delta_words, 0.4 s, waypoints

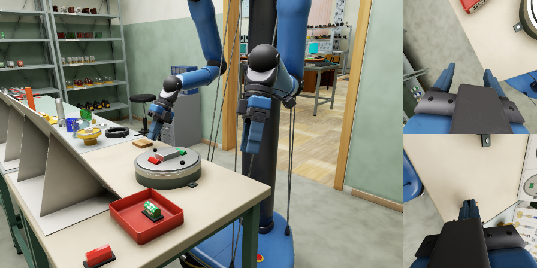R -202 354 1051, -37 86 -34, -63 -50 -59, 5. L 113 250 643, -19 92 -33, -5 33 94, 70. Base. Camera 399, -1 31 95, 100 2 0

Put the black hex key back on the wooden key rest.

R right 2 down 7 away 3 tipaway 0 close 5 L right 0 B500500500
